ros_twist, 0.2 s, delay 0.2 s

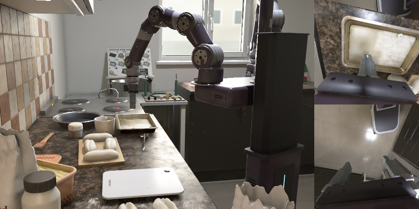R 254 -329 172, 1 -1 -100, -1 100 -1, 94. L 462 327 91, 0 1 -100, -92 38 0, 0. Base. Camera -894 1025 407, 83 -52 -20, -53 -85 0

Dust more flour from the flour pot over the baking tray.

right_twist: {linear: {x: 0.000, y: 0.000, z: 0.000}, angular: {x: 0.00, y: 0.00, z: 0.00}}
right_gripper: {position: 0.094}
left_twist: {linear: {x: 0.004, y: -0.001, z: -0.003}, angular: {x: 0.00, y: 0.00, z: 0.00}}
left_gripper: {position: 0.000}
cmd_vel: {linear: {x: 0.000, y: 0.000}, angular: {z: 0.00}}
